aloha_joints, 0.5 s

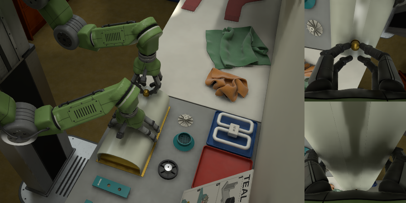R joints -32 -16 31 93 55 -125 -101, 362 33 825, 0 21 -98, -100 0 0, 126, tips 19 -85 139, 18 84 140, -18 82 141, -18 -84 140. L joints -3 -39 58 95 117 151 130, 357 180 891, 0 -1 -100, -99 -17 0, 18, tips 19 17 146, 18 -18 146, -18 -14 145, -18 14 145. Torso joints 742. Base. Camera 613 -515 1704, -20 60 -77, 94 34 2
[-0.058, -0.679, 1.016, 1.655, 2.049, 2.642, 2.276, 0.15, 0.019, 0.017, 0.146, 0.018, -0.018, 0.146, -0.018, -0.014, 0.145, -0.018, 0.014, 0.145, -0.561, -0.287, 0.544, 1.617, 0.952, -2.187, -1.769, 1.00, 0.019, -0.085, 0.139, 0.018, 0.084, 0.140, -0.018, 0.082, 0.141, -0.018, -0.084, 0.140, 0.742, 0.000, 0.000, 0.000]

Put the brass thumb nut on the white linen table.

[-0.075, -0.700, 1.030, 1.689, 1.969, 2.729, 2.706, 0.01, 0.019, 0.009, 0.143, 0.018, -0.006, 0.142, -0.018, -0.007, 0.143, -0.018, 0.006, 0.142, -0.565, -0.286, 0.546, 1.616, 0.949, -2.191, -1.761, 1.00, 0.019, -0.060, 0.147, 0.018, 0.040, 0.149, -0.018, 0.011, 0.145, -0.018, -0.009, 0.144, 0.740, 0.000, 0.000, 0.000]
